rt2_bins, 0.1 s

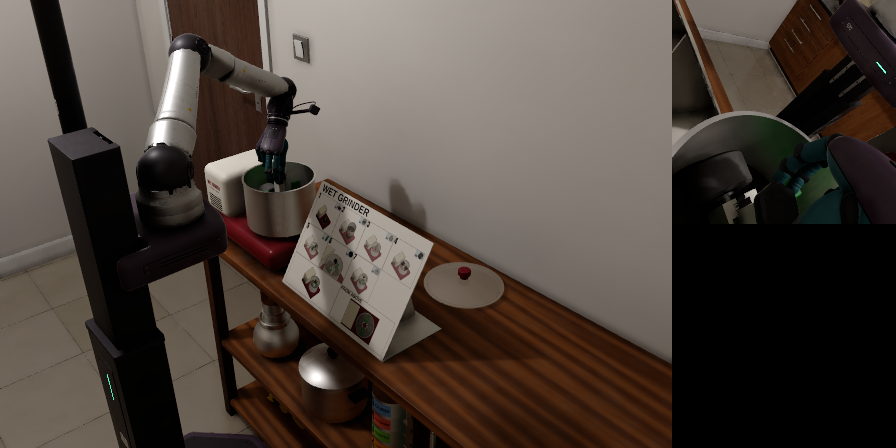R 482 212 235, -1 1 -100, -82 -57 1, 45, tips 16 18 124, 25 78 126, 7 78 126, -10 42 56, -22 41 51. Base. Camera -463 -1245 1054, 54 68 -50, 77 -63 -3

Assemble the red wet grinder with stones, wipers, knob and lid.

0 127 129 128 129 128 170 118 128 128 128 128 128 128 127 127 128 128 128 131 128 129 130 128 128 128
